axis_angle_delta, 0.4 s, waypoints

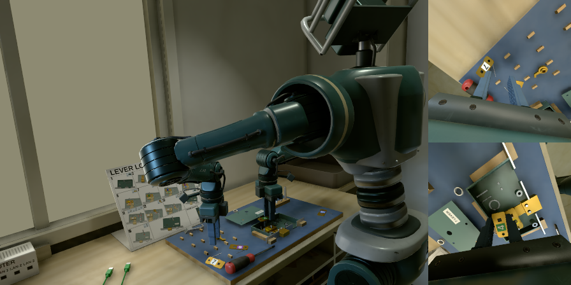R 361 -4 67, 0 0 -100, -95 31 0, 25. L 351 261 85, 0 0 -100, 57 -82 1, 35. Base. Camera -350 806 550, 76 -62 -19, -64 -77 -7

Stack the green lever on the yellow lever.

right position: -2.2 1.7 -0.9; rotation: 0.00 0.02 1.00 17.0; gripper: 1.6
left position: 0.0 0.0 0.0; rotation: 0.06 -0.34 -0.94 0.1
base: -0.1 0.0 0.0
